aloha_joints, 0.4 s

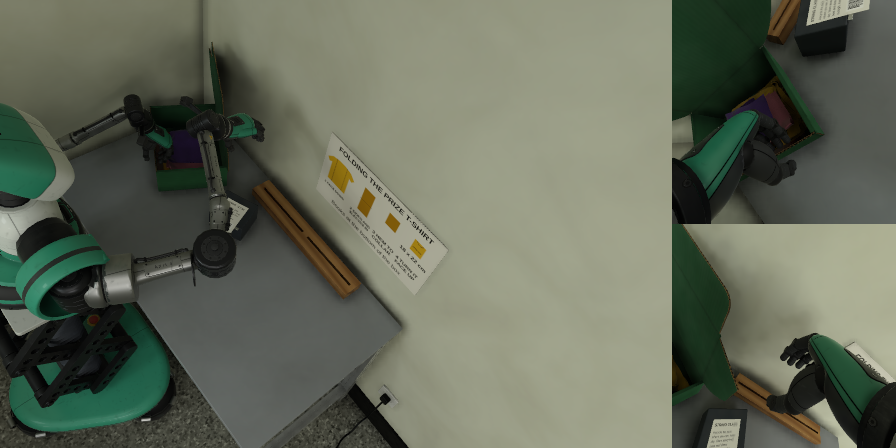R joints 97 28 -79 94 51 -78 62, 596 -29 362, 22 1 -98, 97 6 22, 58, tips 15 9 125, 21 82 125, 4 82 125, -13 84 122, -27 84 109. L joints 21 26 -11 108 34 -99 -4, 452 229 103, -29 13 -95, -86 39 32, 27, tips 15 -26 124, 21 -68 126, 4 -68 125, -13 -68 122, -27 -71 109. Torso joints 312. Base. Camera -49 -825 1534, 48 30 -82, 74 -64 19
[0.364, 0.459, -0.191, 1.883, 0.589, -1.733, -0.077, 0.28, 0.015, -0.026, 0.124, 0.021, -0.068, 0.126, 0.004, -0.068, 0.125, -0.013, -0.068, 0.122, -0.027, -0.071, 0.109, 1.698, 0.495, -1.381, 1.640, 0.885, -1.368, 1.086, 0.61, 0.015, 0.009, 0.125, 0.021, 0.082, 0.125, 0.004, 0.082, 0.125, -0.013, 0.084, 0.122, -0.027, 0.084, 0.109, 0.312, 0.000, 0.000, 0.000]

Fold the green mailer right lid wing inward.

[0.353, 0.459, -0.197, 1.874, 0.583, -1.712, -0.084, 0.28, 0.015, -0.026, 0.124, 0.021, -0.068, 0.126, 0.004, -0.067, 0.125, -0.013, -0.069, 0.122, -0.028, -0.070, 0.109, 1.697, 0.497, -1.380, 1.635, 0.885, -1.364, 1.081, 0.50, 0.015, 0.016, 0.125, 0.021, 0.077, 0.125, 0.004, 0.078, 0.125, -0.013, 0.081, 0.122, -0.027, 0.081, 0.109, 0.312, 0.000, 0.000, 0.000]
